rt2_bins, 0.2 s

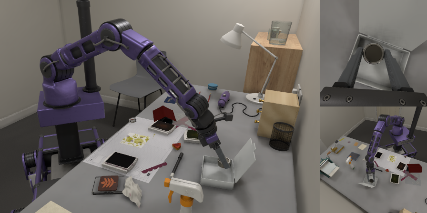R 520 516 57, 16 46 -87, 95 -33 1, 46. Camera 1112 29 592, -85 34 -41, 36 93 2

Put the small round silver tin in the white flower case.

0 129 128 113 128 128 128 141
